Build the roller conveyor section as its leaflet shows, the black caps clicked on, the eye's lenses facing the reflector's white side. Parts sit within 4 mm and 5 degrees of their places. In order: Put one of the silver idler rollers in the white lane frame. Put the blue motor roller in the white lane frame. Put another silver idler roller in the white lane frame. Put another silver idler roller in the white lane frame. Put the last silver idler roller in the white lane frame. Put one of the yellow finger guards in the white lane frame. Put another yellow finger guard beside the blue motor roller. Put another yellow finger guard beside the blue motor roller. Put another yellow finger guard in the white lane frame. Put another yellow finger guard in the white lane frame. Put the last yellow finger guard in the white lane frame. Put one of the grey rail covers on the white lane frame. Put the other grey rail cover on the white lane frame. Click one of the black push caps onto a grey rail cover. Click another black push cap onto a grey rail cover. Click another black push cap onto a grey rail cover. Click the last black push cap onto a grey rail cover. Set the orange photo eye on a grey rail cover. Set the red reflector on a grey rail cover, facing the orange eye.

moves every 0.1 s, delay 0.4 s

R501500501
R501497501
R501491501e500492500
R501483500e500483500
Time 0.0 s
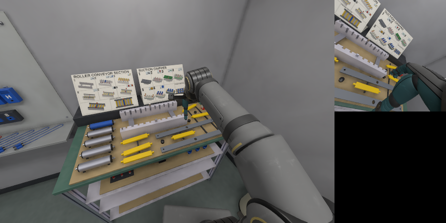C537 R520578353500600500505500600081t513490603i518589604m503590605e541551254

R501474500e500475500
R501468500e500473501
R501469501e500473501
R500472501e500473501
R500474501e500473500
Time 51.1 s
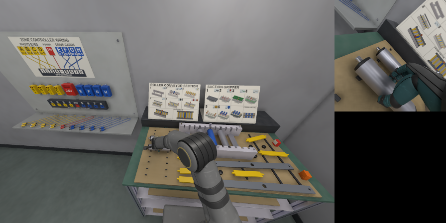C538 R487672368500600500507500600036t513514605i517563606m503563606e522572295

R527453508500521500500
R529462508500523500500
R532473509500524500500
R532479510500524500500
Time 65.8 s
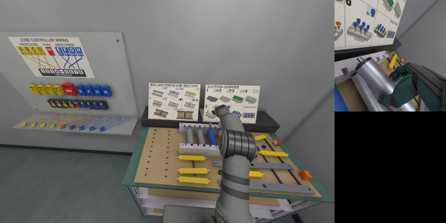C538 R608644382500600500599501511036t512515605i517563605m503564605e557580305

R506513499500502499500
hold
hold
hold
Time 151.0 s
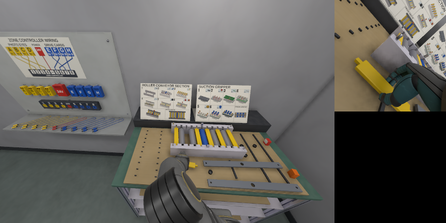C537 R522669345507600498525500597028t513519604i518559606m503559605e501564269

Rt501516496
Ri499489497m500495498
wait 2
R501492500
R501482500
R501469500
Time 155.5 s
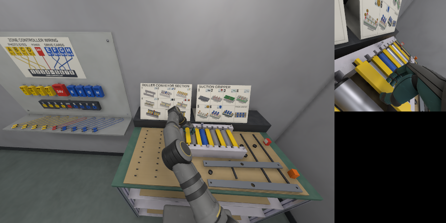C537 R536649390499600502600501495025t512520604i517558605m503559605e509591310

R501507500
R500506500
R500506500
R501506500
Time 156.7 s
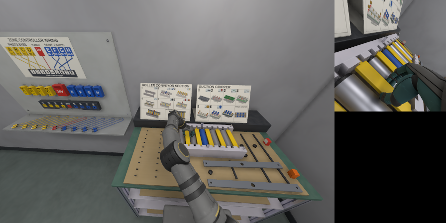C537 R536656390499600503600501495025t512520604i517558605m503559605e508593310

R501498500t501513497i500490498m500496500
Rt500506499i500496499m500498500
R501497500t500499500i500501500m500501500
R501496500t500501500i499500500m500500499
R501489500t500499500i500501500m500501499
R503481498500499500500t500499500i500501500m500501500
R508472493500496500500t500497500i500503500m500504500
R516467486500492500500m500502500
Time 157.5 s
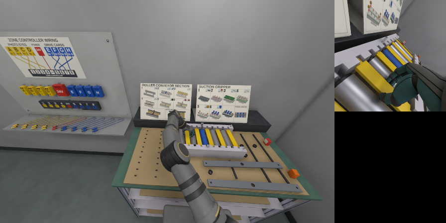C537 R536656390499600503600501495028t512519604i518559605m503560605e508593310

R526469477499486500500t500493500i500508500m500508500
R535474469499481500500t500492500i500508500
R540483463499478500500
R541490461499477499500m500503500e513455461
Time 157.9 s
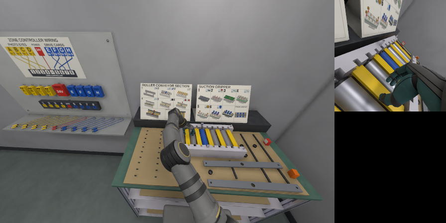C537 R537649389499600503600501498031t512517604i517561606m503562605e507588306

R541496461499478499500
R541500462499478499500
R541502462499478500500
R541504462499477499500
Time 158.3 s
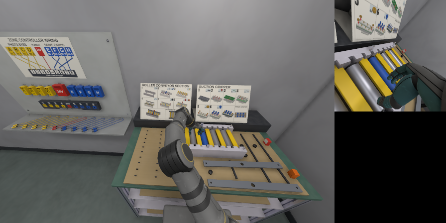C537 R547641380498600503599501516045t512511604i517568606m503568605e508576297

R541506462499477499500
R541507462499477499500
R541508462499478499500
R540509463499478500500
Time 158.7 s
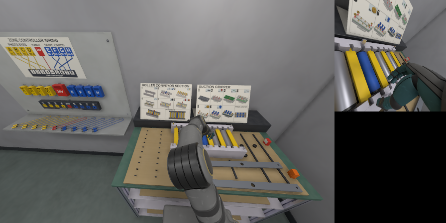C537 R560640365499600502592500539048t512509604i517569606m503569605e512562284

R535509467499480500500
R530510472499483500500
R526509476499485499500
R525508477499487499500
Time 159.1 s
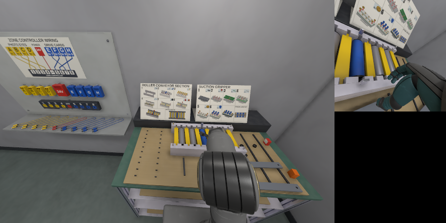C537 R574642352500600501578500563048t512509604i517569606m503569605e526553273

R524506478499488499500
R523506480499489499500
R522506480499488499500
R526509476500485499500
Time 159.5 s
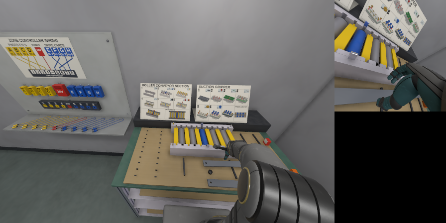C537 R586646340499600500560500580048t512509604i517569606m503569605e541551263

R533511470500481499500
R539514466501479499500
R540515465500478499500
R536516467500480499500
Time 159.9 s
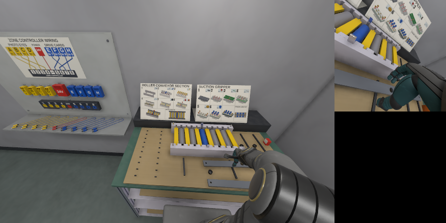C537 R593648333500600499548501588048t512509604i517569606m503569605e544550264

R531515471500482499500
R525515477500486499500
R519513483500489499500
R512510490
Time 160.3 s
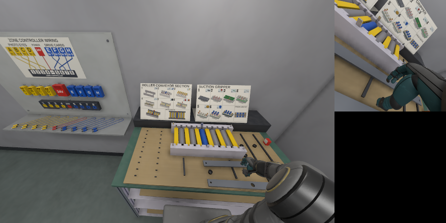C537 R604652323501600500529500596048t512509604i517569606m503569605e552552264

hold
R501501499499499500500
hold
hold
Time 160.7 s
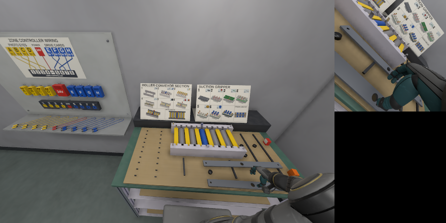C537 R615658313502600500509500600048t512509604i517569606m503569605e566556261

hold
hold
hold
hold
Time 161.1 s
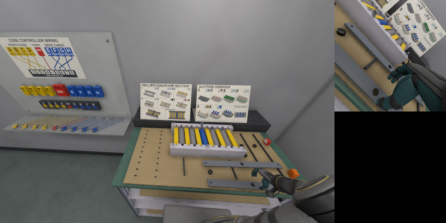C537 R616659311502600500506500600048t512509604i517569606m503569605e568556260

R499500501
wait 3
R500508501
R501517501
R501526501
R501528500t501503500i500498500m501498500
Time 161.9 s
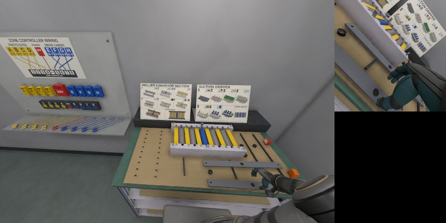C537 R616659311502600500506500600048t512509604i517569606m503569605e567556260

R500525500t501505500m501499500
R499519501t501513499i500493499m500496500
R500511501t500503500i500498500m500499500
R500505501t500498500m500499500
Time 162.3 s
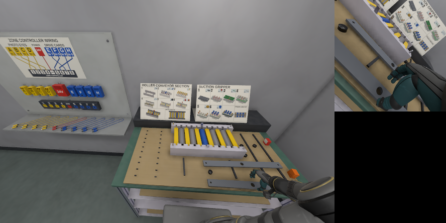C537 R616666311502600499506500600047t512509604i517569606m503569605e573559260

hold
Rt500501500i501497500m500498500
Rt500504500i501495500m500496500
Ri500495500m500496500
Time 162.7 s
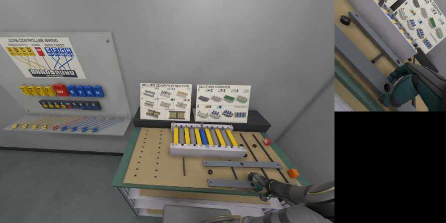C537 R616671311502600500506500600038t513516604i517566605m503567605e577561260

Rt500504500i500499500m500496500
Rt500499500i500501500m500496500
Rm500498500
Rt500508499i500492499
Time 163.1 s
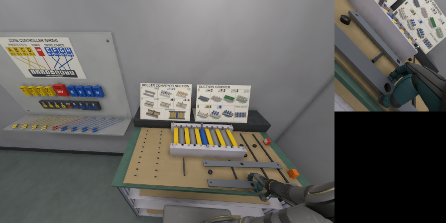C537 R616671311502600500506500600036t513516604i518563606m504565605e577562260

Rt501519496i499487497m500496499
Rt502525493i499483496m500493498
Rm500492498
Rt502524493i500483496m500491498
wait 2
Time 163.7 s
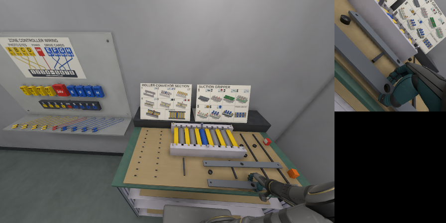C537 R616671311502600500506500600031t513518604i518561605m504562605e577562260

Ri499483495
R500499500
R499492501
R497483503
R490473509
R482467517
R472464527
R465464534
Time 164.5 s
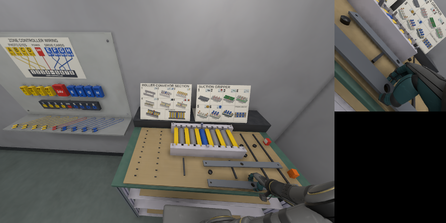C537 R616670311502600500506500600030t513518604i518560605m503561605e577561260

R459465539
R456466541500500501500
R454469543
R453471543
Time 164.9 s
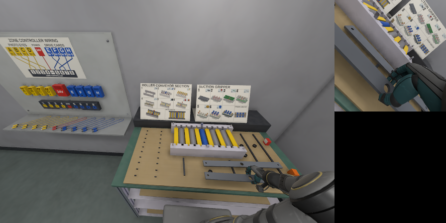C537 R608658319502600499506500600030t513518604i518560605m503561605e563555262

R452474544501499501500
R452476545
R452480546
R453485545500500501500
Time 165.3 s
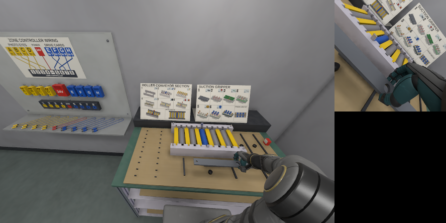C537 R593647333502600499508501600030t513518604i518560605m503561605e551551265

R457493541
R463501535
R474510525501500501500
R484515516
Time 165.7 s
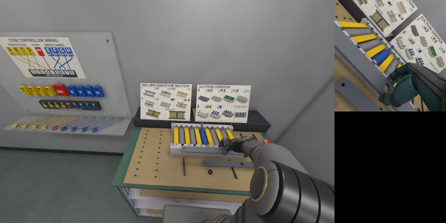C537 R577640348502600500507500600030t513518604i518560605m503561605e544551265

R493512508
hold
R499501501
hold
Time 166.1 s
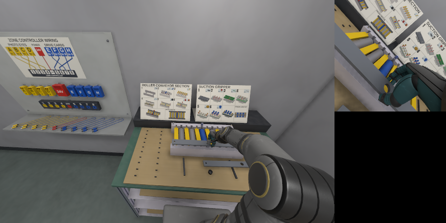C537 R565641360501600499507501600030t513518604i518560605m503561605e547551269

hold
hold
hold
R501499500
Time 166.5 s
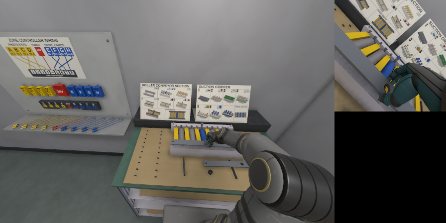C537 R563643361501600500507500600030t513518604i518560605m503561605e549552272

R502499500
hold
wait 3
R500500500499500500500
R500502500498500499500
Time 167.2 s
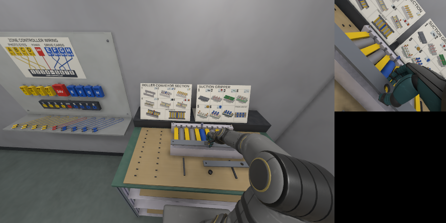C537 R564643361500600500507500600030t513518604i518560605m503561605e549552272

R500504501
R500505501
R500506501
R500506500
R500507500
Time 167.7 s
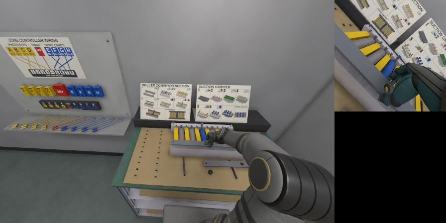C537 R564644361501600499507501600030t513518604i518560605m503561605e549552272

R501506500
R500506500
R500506500
R500507500
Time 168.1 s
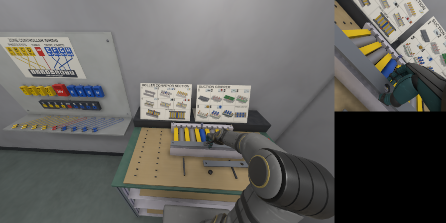C537 R564646361501600498507502600030t513518604i518560605m503561605e550553274

R501507500
R501507500
R501505500
hold
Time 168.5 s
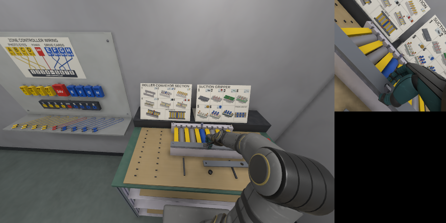C537 R563649361501600498507502600030t513518604i518560605m503561605e551553275

hold
hold
R500500500t501513497i500492498m500496498
Rt500499500i500499500m500499500
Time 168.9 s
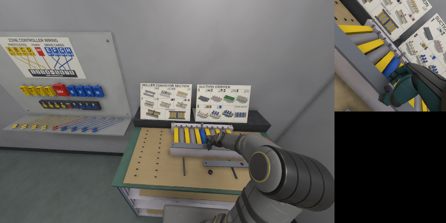C537 R564651361501600498507502600030t513518604i518560605m503561605e552554276

Ri500501500m500501500
Rt500499500i500502500m500502500
Rt500499500i500502500m500502500
Rt500498500i500502500m500503500
Ri500502500
Rt500498500i500501500m500501500
R501495501t500497500i500503500m500503500
R501486501m500502500
R505477498t500495500i500505500m500505500
R514472494t500491500i500510500m500509500
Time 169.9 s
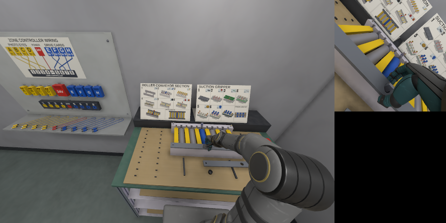C537 R564651361501600498507502600038t512514605i518564605m503565605e552554276

R527473488t500486500i500514500m500514500
R541477482500499501500t500483500i500517500m500517500
R550484477t500485499i500511500m500514500
R555490474i500508499
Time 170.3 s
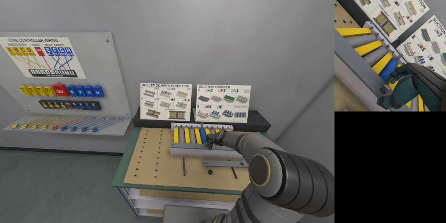C537 R565645360501600498507501600048t512509605i518570606m503570605e549553272

R557495473500499500500
R558500473501499500500
R557506474e527505496
R557511474
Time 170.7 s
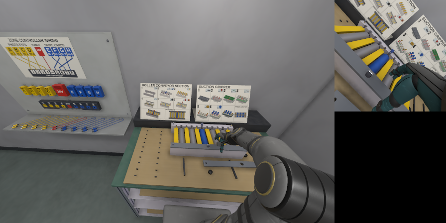C537 R578638354501600499506501600081t512493604i518586605m503586606e549552268

R553519476500499500500
R548527478500499500500
R537534483
R525537488
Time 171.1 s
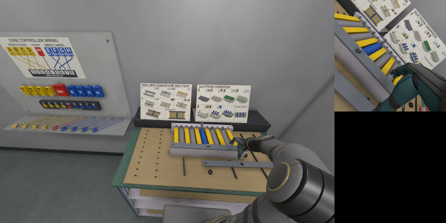C537 R597639345500600500505500600081t512490603i518588605m503588606e554552267

R514535493
R506530497
R502521500
R500512501
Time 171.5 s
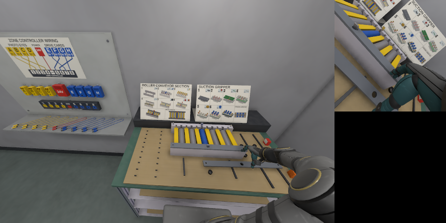C537 R617648338500600500502500600081t512490603i518588605m503588606e573557265

hold
hold
hold
hold
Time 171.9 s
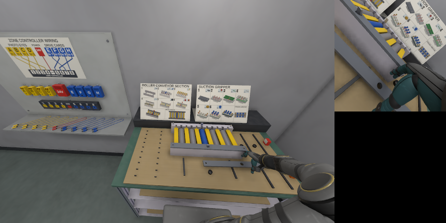C537 R620658336500600500502500600081t512490603i518588605m503588606e581562265

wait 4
R500507501
R500516501
R500523501
R500525500
R499523500
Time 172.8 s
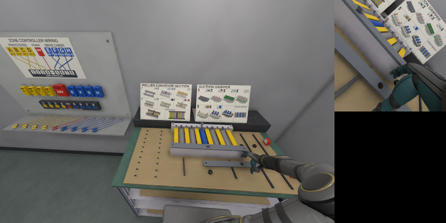C537 R619659336500600500502500600081t512490603i518588605m503588606e581562265

R499519500
R499512498
R500505495
R500501492
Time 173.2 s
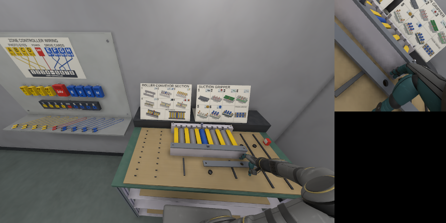C537 R620666336500600500502500600081t512490603i518588605m503588606e586565266

R500500490
R500500490
R500500491t501507501m500498500
Rt501512501m500492500
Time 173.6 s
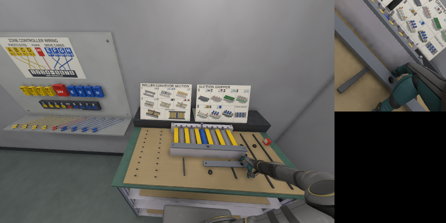C537 R619670335500600500502500600081t512490603i518589604m503588606e589568264

R500500500t500515501m500489500
R500500503t500513500m500502500
R500500505t500512500
R500500505t500506500i500493502m500497500
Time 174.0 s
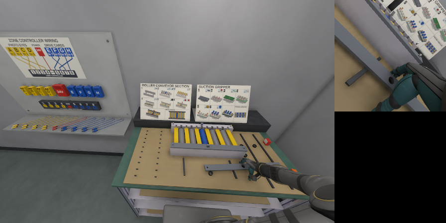C537 R619670332500600500502500600079t513496604i518588605m503587605e589567262

R500500505t501513499i499486502m500487499
R500500504t500502500i500499501m500499500
R500500504i500498499m501500500
R500500504i500496499m500498500
